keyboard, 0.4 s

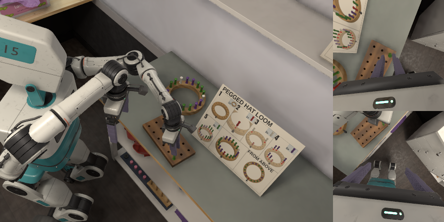R -105 862 598, 0 100 0, -19 0 -98, 128. L 121 1082 629, 15 99 -6, -37 0 -93, 27. Base. Camera 1178, 6 79 61, 100 -8 0

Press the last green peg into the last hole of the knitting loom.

L> f2 s6
